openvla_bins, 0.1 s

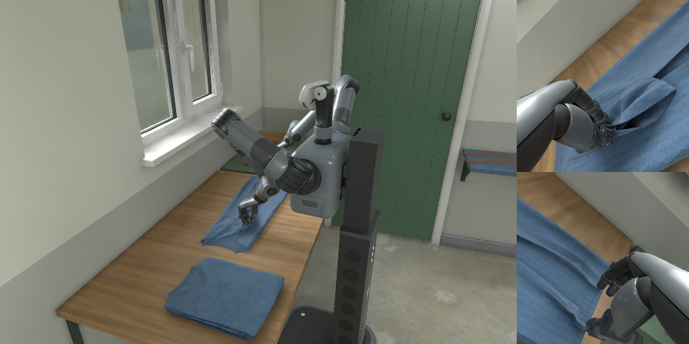R 119 -45 1956, 12 92 38, -93 -3 37, 45, tips 17 16 123, 26 77 124, 6 78 124, -15 78 121. L -40 212 1585, 2 91 41, 94 13 -33, 0, tips 16 -39 124, 24 -53 125, 6 -52 126, -13 -48 121. Base. Camera 895, -3 -91 -41

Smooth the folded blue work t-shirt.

128 128 128 128 128 128 119 128 128 128 128 128 128 128 128 128 128 128 128 126 118 124 129 129 131 0 128 128 128 128 128 128 128 128 128 128 128 128 128 128 128
